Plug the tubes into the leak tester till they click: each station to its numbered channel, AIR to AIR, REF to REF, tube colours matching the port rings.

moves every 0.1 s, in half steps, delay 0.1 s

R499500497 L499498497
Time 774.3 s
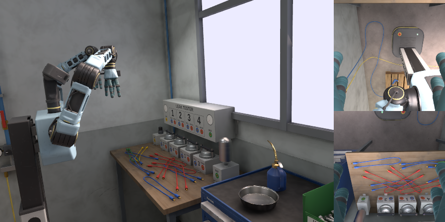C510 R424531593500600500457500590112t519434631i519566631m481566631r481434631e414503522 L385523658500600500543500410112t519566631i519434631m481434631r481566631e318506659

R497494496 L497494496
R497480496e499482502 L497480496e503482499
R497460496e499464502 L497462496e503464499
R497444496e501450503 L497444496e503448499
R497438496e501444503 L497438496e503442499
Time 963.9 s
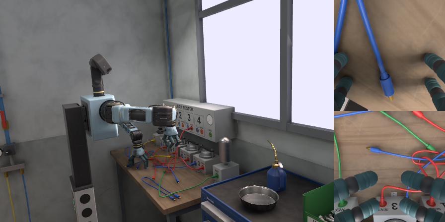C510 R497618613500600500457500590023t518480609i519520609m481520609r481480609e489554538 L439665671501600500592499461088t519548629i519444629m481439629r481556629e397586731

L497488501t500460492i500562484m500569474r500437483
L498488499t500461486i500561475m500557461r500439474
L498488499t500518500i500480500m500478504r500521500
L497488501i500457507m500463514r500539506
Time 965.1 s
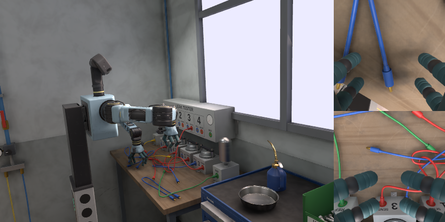C510 R498618613500600500457500590023t518480609i519520609m481520609r481480609e489554538 L438660672501600500592499461069t518543629i519457629m481457629r481543629e396584732

L497464501
L498456499
L495466488
L493486479
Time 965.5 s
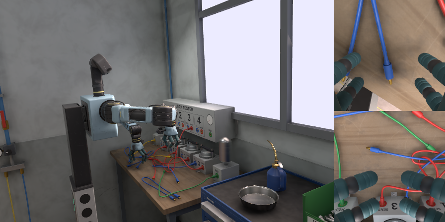C510 R498618613500600500457500590023t518480609i519520609m481520609r481480609e489554538 L438655672501600500592499461069t518543629i519457629m481457629r481543629e396583733

L493498479
hold
hold
hold
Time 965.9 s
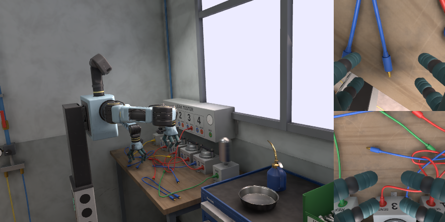C510 R498618613500600500457500590023t518480609i519520609m481520609r481480609e489554538 L438654669501600500592499461069t518543629i519457629m481457629r481543629e398583733

hold
Lt500497496i500504493m500504493r500495493
Lt500485484i500515483m500515483r500485483
Lt500486484
Lt500489486i500511487m500511487r500489487
Lt500493492i500508492m500508492r500492492
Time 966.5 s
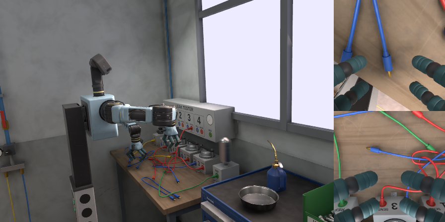C510 R498618613500600500457500590023t518480609i519520609m481520609r481480609e489554538 L438654669501600500592499461045t519530617i519469617m481469617r481531617e398583732

Lt500492496i500508496m500508496r500492496
Lt500498499i500503499m500503499r500497499
Lt500491495i500513492m500513492r500487492
Lt500496497i500507496m500507496r500493496
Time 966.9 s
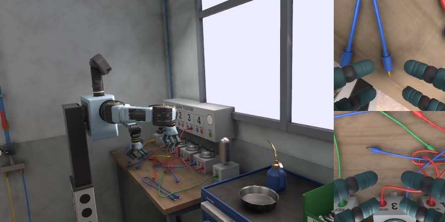C510 R498618613500600500457500590023t518480609i519520609m481520609r481480609e489554538 L438654669501600500592499461028t519522609i519477610m481477610r481523610e398583733

Lt500490494i500514491m500515491r500486491
Lt500501502i500497503m500497503r500503503
hold
Li500492505m500492505
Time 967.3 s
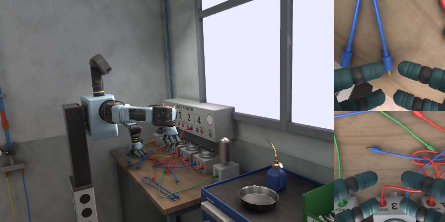C510 R498618613500600500457500590023t518480609i519520609m481520609r481480609e489554538 L438654669501600500592499461011t519516607i519488604m481488604r481512604e398583733

Lt500502501
Li500498501r500502501
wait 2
L496522507502492501500
L496542513502482501500
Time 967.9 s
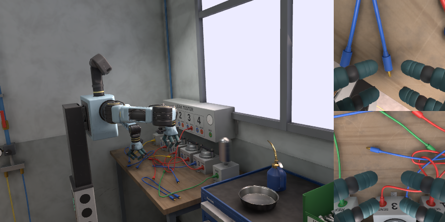C510 R498618613500600500457500590023t518480609i519520609m481520609r481480609e489554538 L438654669501600500592499461023t519520609i519480609m481481609r481519609e398583733

L496560518504474500500
L498566519503472499500
L497564514503480499500
L497556510
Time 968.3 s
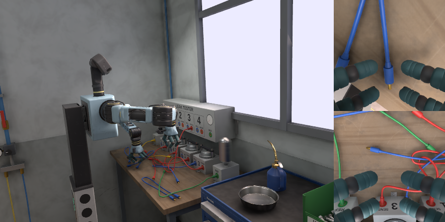C510 R498618613500600500457500590023t518480609i519520609m481520609r481480609e489554538 L437661671500600501596500471023t519520609i519480609m481481609r481519609e396586732

L497546505
L496534503
L497522501
L498510499
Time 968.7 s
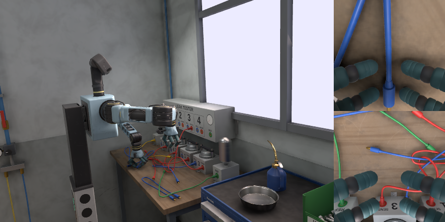C510 R498618613500600500457500590023t518480609i519520609m481520609r481480609e489554538 L437670673500600502597501476023t519520609i519480609m481481609r481519609e396589730

Lt500495500i500505500m500504501r500496501
hold
Lm500504501
Lt500496501i500504501m500504501r500496501
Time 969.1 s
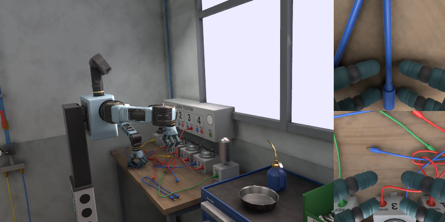C510 R497618613500600500457500590023t518480609i519520609m481520609r481480609e489554538 L437670672500600502597500476016t519516608i519484608m481483608r481517608e396589730

Lt500496501i500504501m500504501r500496501
Lt500496501i500504501m500499502
Lt500496500i500504500m500498501r500502501
Lt500495500i500505500
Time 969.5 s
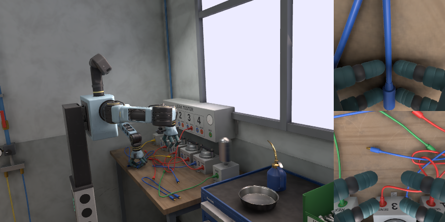C510 R497618613500600500457500590023t518480609i519520609m481520609r481480609e489554538 L438670672500600502597500476007t519511609i519488609m481486608r481514608e396589730

hold
Li500502501
Lt500494495i500510493m500510494r500489494
Lt500487488i500520481m500520483r500480483
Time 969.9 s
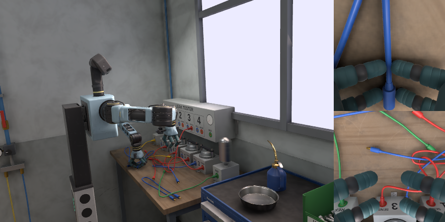C510 R497618613500600500457500590023t518480609i519520609m481520609r481480609e489554538 L438670672500600502597500476003t519509609i519490609m481485608r481515608e396589730

Lt500483482i500525471m500524474r500475474
Li500524473m500523476r500477476
Lm500522477
Lt500484484
